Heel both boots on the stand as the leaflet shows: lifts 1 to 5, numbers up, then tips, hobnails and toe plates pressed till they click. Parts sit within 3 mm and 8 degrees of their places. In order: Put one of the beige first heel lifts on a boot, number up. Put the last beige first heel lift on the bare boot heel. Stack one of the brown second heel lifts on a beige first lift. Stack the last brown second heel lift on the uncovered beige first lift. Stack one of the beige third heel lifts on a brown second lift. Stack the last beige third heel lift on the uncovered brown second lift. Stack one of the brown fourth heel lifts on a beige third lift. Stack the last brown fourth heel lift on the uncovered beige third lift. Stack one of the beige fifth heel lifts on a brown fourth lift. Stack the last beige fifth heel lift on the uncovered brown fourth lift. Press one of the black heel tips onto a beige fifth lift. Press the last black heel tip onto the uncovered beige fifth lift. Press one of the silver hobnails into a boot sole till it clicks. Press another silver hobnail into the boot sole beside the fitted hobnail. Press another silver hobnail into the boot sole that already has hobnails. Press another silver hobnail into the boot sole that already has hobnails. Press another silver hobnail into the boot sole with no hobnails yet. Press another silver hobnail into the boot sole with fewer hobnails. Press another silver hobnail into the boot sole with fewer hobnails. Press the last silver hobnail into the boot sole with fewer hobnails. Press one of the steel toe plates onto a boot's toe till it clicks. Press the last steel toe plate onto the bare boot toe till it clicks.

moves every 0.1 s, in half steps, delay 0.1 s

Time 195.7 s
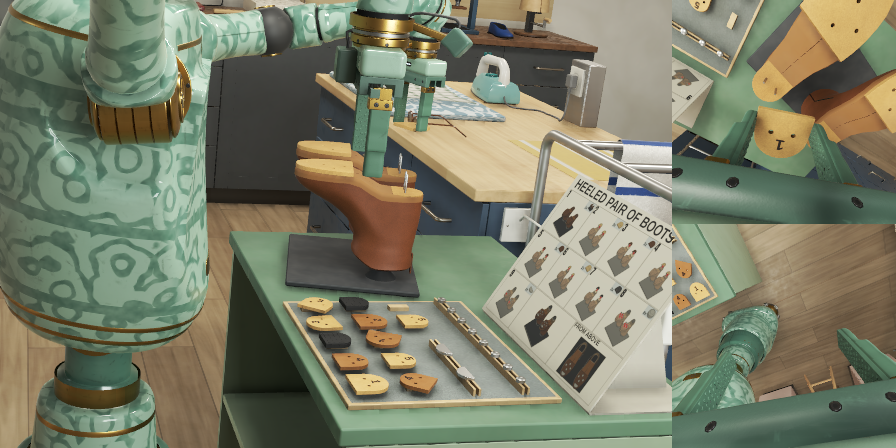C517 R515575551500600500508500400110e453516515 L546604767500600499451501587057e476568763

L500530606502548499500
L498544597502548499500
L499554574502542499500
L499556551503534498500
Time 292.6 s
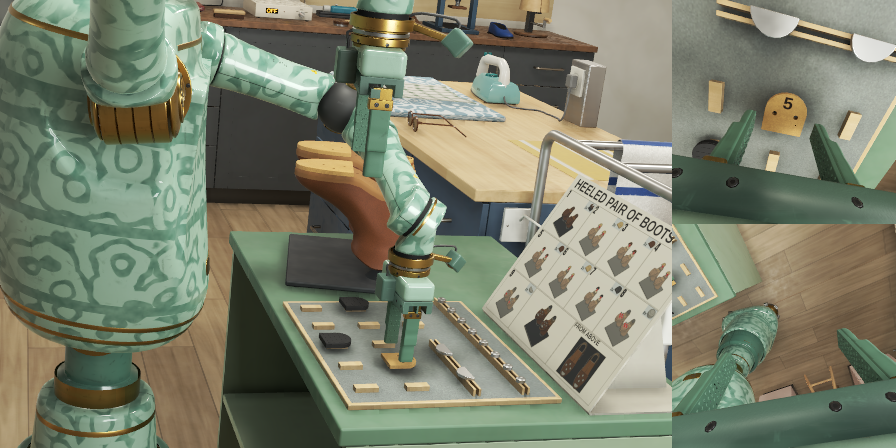C517 R515575551500600500508500400110e453516515 L542672649500600500527500404060e512589709

L498514501
L500506500
hold
hold
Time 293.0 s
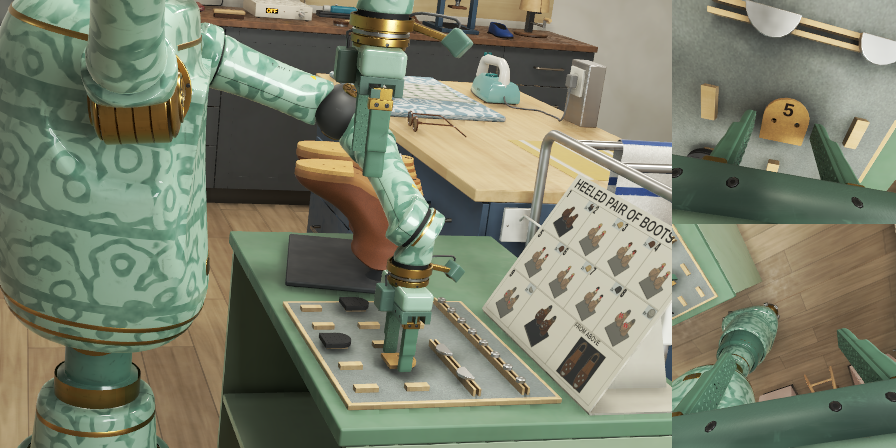C517 R515575551500600500508500400110e453516515 L541674649500600500527500404060e512591708

L498498501500498500460
L498498501500498500460
L500500500500500500460
L500500500500500500490
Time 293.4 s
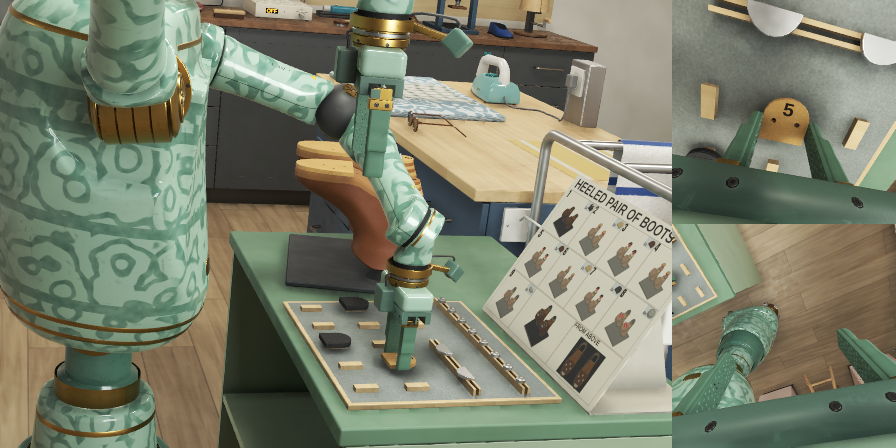C517 R515575551500600500508500400110e453516515 L541674649500600500528500404046e512591708

L500500500500500500490
L498500501500500500490
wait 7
L498500501
hold
hold
L499484506
L500466513
L501450532500502500500
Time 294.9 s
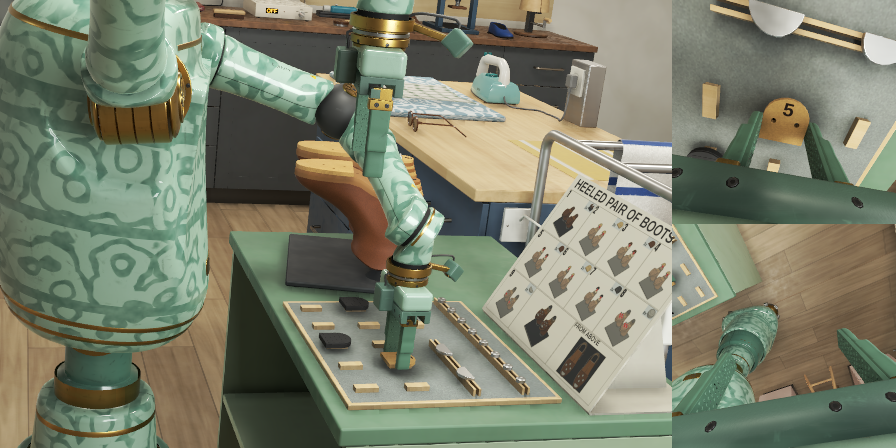C517 R515575551500600500508500400110e453516515 L541672650500600500528500404046e512588711

L502444552500504500500
L502438569500506500500
L502432579500506500500
L503432583501506502500
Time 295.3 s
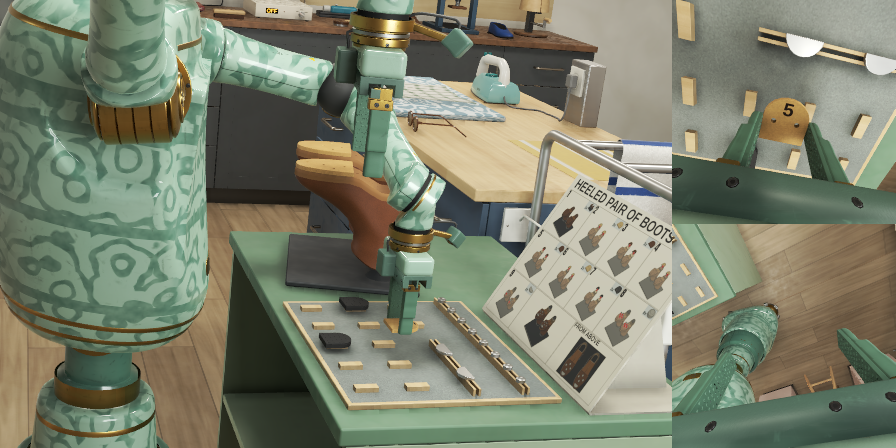C517 R515575551500600500508500400110e453516515 L542659662501600500524499403046e509579725

L502436584501506502500
L503436586501506502500
L504436588501506502500
L504438588500506503500
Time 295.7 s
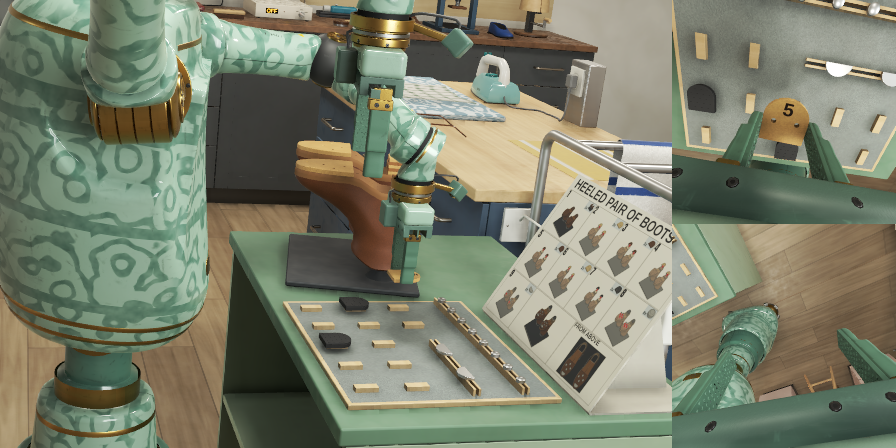C517 R515575551500600500508500400110e453516515 L542645681501600500520500402046e501570740

L502440589500506503500
L502444589500506500500
L504442590500506500500
L503444593501506502500
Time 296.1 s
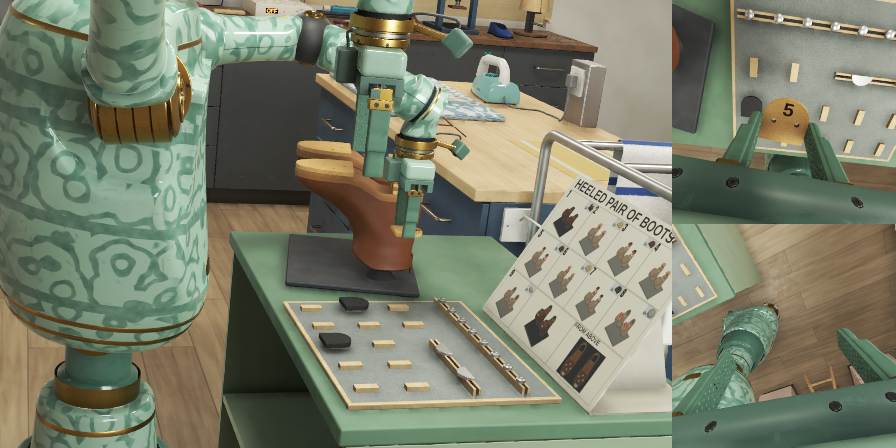C517 R515575551500600500508500400110e453516515 L543633700501600499515499401046e491565752

L504446595501506502500
L504450595500506500500
L504452595502506499500
L504456598503506500500
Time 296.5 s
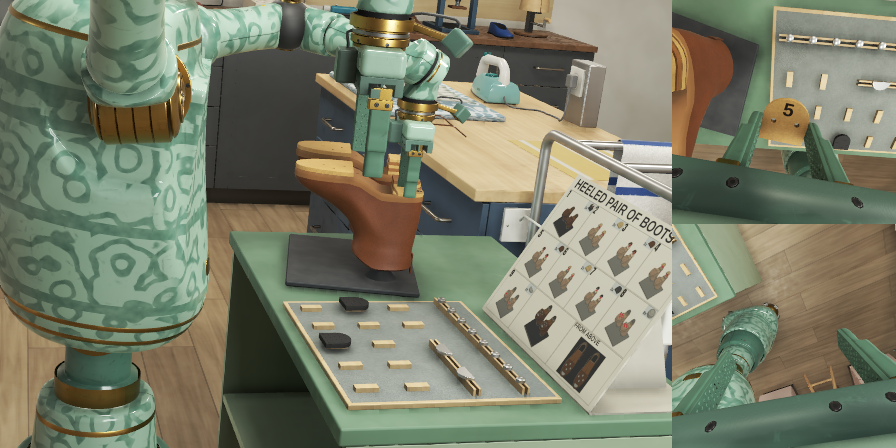C517 R515575551500600500508500400110e453516515 L544621721501600499510499401046e480561760

L502462599501506502500
L502472602500506500500
L502486599500506500500
L504512580503506500500
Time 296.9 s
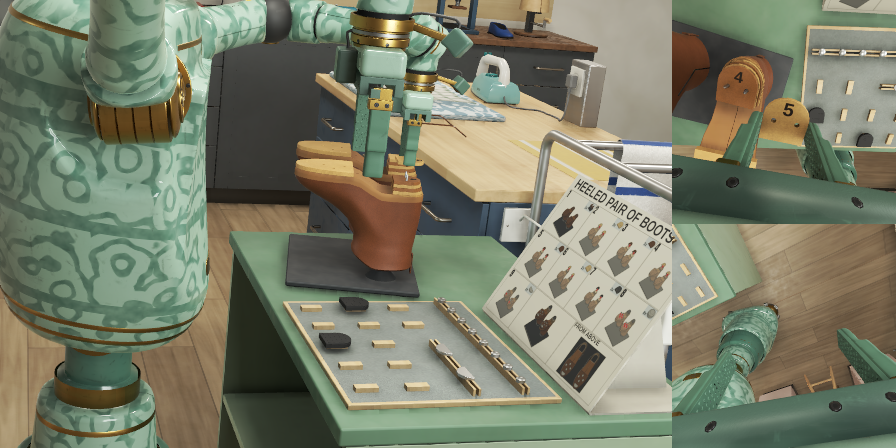C517 R515575551500600500508500400110e453516515 L544614743500600499506499400046e474561764

L502532556502506499500
L500536530502506499500
L498528511
L498514501
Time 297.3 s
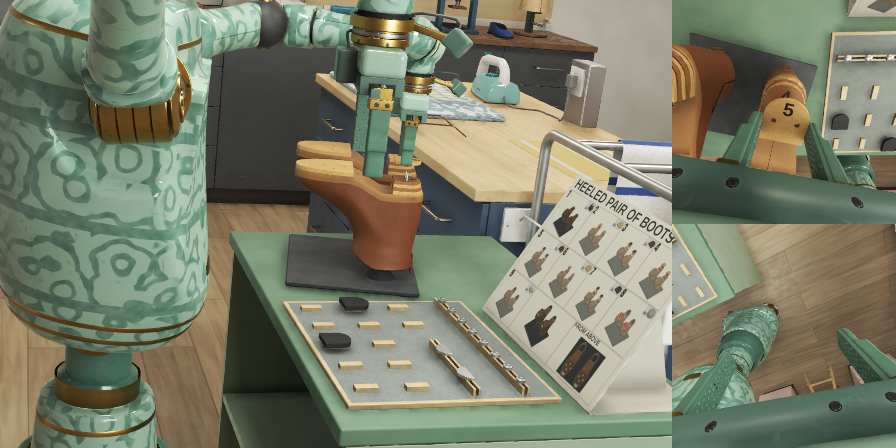C517 R515575551500600500508500400110e453516515 L545620753500600500501500400046e473565764

L500504500
hold
hold
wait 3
L500498497
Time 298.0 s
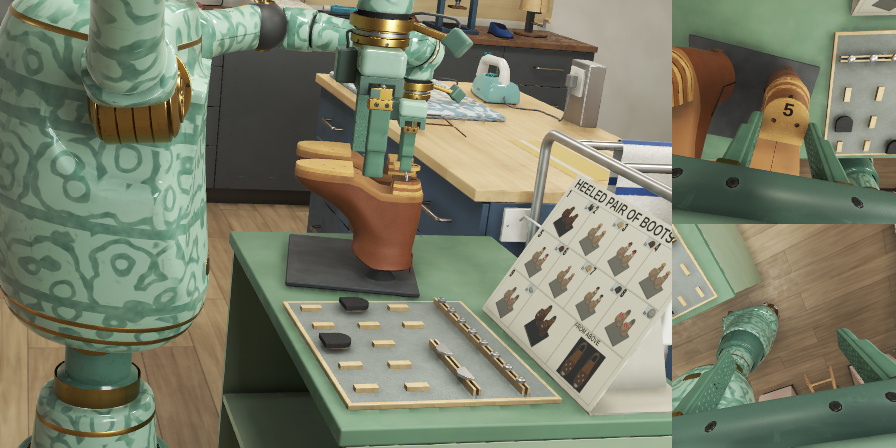C517 R515575551500600500508500400110e453516515 L545621753501600500501500400046e473565764

hold
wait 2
L500500500
L500504500
L500506500
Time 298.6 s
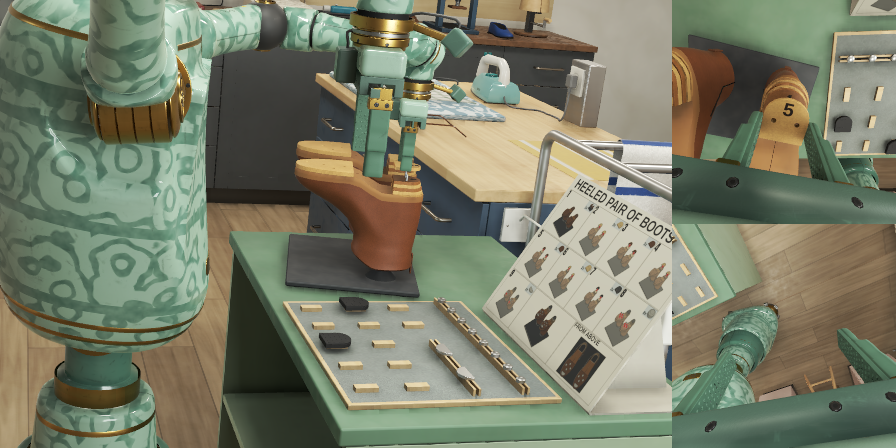C517 R515575551500600500508500400110e453516515 L545621753501600500501500400046e473565764

L500508500
L500510500
L500510500
L498510501
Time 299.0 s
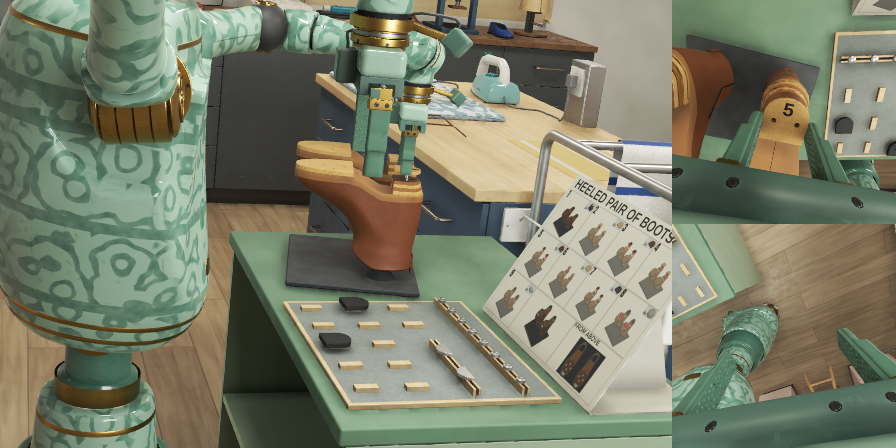C517 R515575551500600500508500400110e453516515 L545623753500600500501500400046e473566764

L497510500
L499510498
L500508500
hold
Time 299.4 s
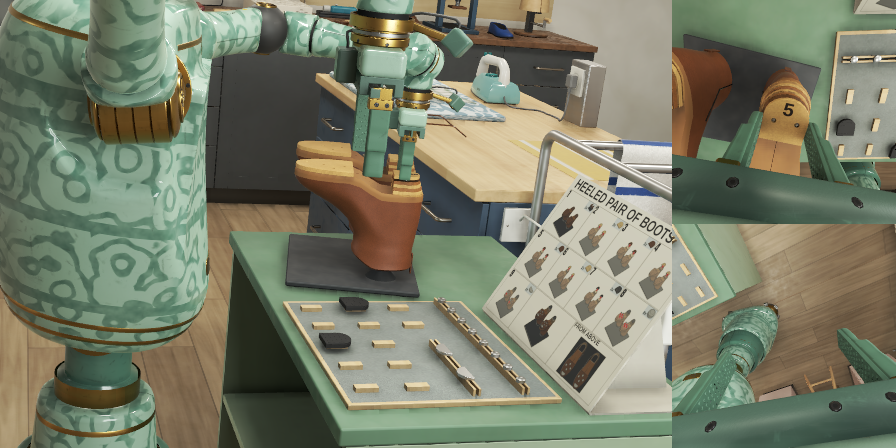C517 R515575551500600500508500400110e453516515 L545626753500600500501500400046e473567764

hold
L499498498500500500511
hold
hold
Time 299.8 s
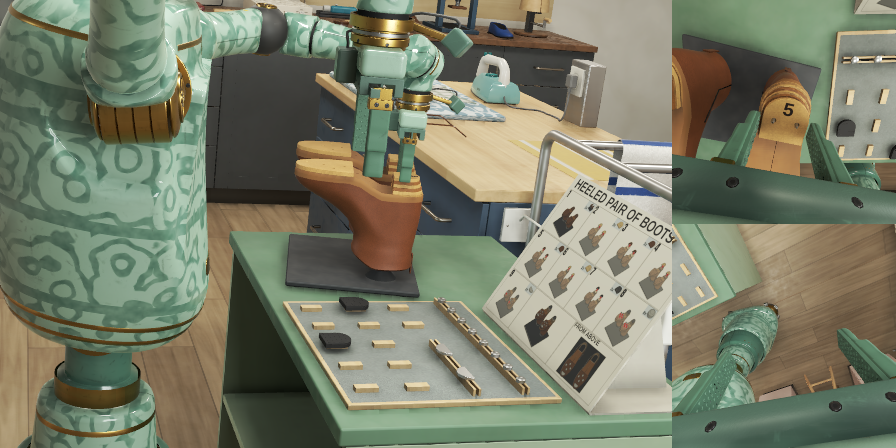C517 R515575551500600500508500400110e453516515 L545626753501600500501500400057e473567764

L500488500
L500470500
L493456488
L486448468500498500500
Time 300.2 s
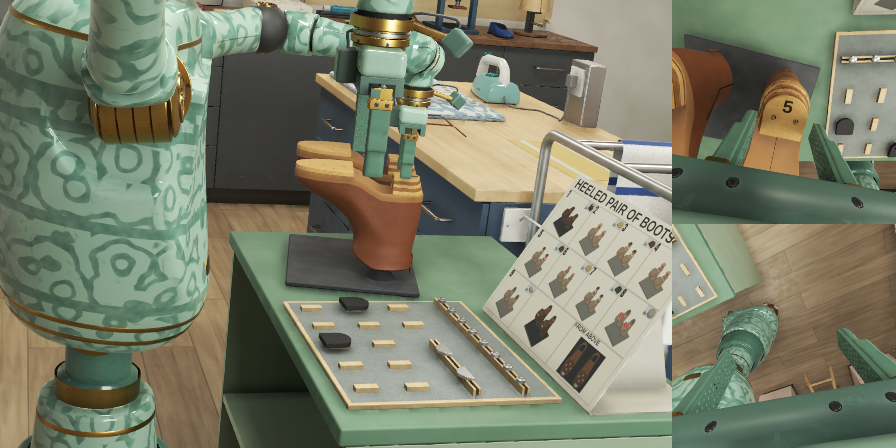C517 R515575551500600500508500400110e453516515 L545622753501600500501500400057e473565764

L476456443498494501500
L467474420500492503500e496476501
L462500408501492502500
L461522406500492500500
